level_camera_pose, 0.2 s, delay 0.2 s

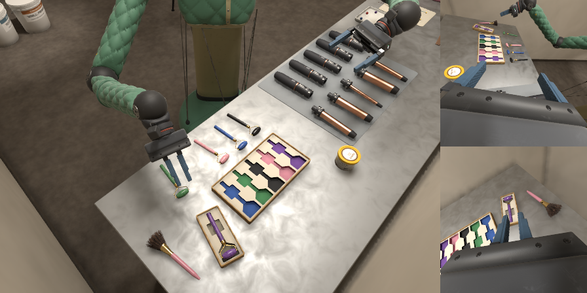R -97 688 386, 41 53 -74, -90 9 -43, 19. L 386 591 766, -83 39 -40, -45 -4 89, 110. Camera 835, 0 81 58, 100 0 0
R476672346541553426410509457019 L597648442417539460455496589110

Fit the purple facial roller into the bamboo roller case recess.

R493680330539556427412501453016 L597648442417539460455497589110
